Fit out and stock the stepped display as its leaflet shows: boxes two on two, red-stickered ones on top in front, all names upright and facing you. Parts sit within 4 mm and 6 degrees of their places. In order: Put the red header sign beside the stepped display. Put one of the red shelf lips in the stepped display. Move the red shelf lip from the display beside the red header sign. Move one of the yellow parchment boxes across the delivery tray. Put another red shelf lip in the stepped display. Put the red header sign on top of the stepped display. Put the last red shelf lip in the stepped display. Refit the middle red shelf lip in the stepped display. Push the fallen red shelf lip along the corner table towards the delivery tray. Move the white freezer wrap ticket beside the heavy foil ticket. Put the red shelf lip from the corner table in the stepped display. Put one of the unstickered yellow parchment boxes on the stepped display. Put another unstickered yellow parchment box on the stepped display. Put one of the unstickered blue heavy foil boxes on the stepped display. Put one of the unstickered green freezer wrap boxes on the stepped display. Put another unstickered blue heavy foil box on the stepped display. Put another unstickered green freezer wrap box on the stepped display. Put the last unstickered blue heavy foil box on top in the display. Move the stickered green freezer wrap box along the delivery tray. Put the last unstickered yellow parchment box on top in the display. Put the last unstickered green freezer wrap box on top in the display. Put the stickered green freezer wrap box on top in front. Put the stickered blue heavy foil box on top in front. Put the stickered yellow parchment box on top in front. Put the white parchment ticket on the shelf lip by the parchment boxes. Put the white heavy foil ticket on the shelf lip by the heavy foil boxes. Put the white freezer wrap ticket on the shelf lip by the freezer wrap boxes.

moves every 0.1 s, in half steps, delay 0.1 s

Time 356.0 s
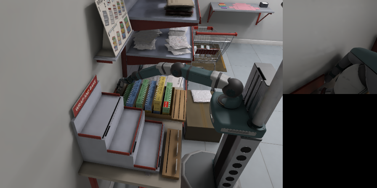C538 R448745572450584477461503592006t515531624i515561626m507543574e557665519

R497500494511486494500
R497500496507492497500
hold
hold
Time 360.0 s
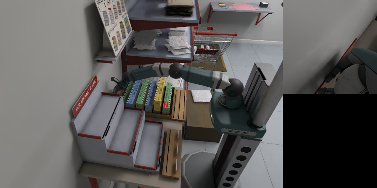C538 R440738535450574455490547588006t515531624i515561625m507543574e551661505

hold
hold
hold
R496506501i499508501
R494506503
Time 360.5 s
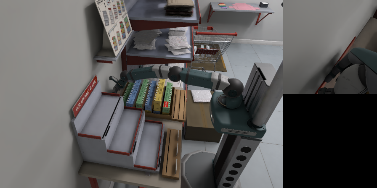C538 R440738536452575454494549587006t515531624i515561626m507543574e550665505

hold
R492504501
Ri498510502
hold
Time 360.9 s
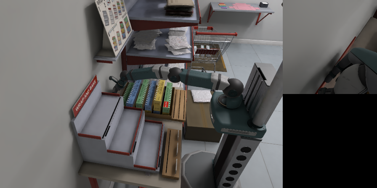C538 R439738536452575454494550587006t515531624i516560625m507543574e550668505

Ri498511502
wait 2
R492506501i498512502
R492508501
R494508501
